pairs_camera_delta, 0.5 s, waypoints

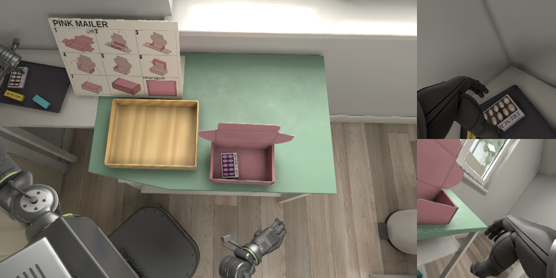R 194 283 938, 29 -10 95, 79 -53 -29, 55, tips 13 6 104, 17 73 105, 4 74 106, -11 74 102, -23 74 92. L -752 -259 1105, -4 12 99, 100 10 2, 68, tips 12 1 105, 20 -80 105, 5 -80 105, -8 -33 56, -18 -33 50. Base. Camera 1829, 0 -28 -96

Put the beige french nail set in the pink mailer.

R: position x=+0 y=+1 z=+0 rotation rx=+0.1 ry=+0.0 rz=+0.0 grip=-1 thumb thumb_x=+0 thumb_y=+0 thumb_z=+0 index index_x=+0 index_y=-1 index_z=+0 middle middle_x=+0 middle_y=+0 middle_z=+0 little little_x=-1 little_y=+0 little_z=-1 | L: position x=-8 y=-2 z=+7 rotation rx=+0.7 ry=-1.5 rz=-1.5 thumb thumb_x=+0 thumb_y=-1 thumb_z=+0 index index_x=+0 index_y=+1 index_z=+0 middle middle_x=+0 middle_y=+0 middle_z=+0 ring ring_x=+0 ring_y=+0 ring_z=+0 little little_x=+0 little_y=+0 little_z=+0 | base forward=+0 left=+1 turn_left=+0.0
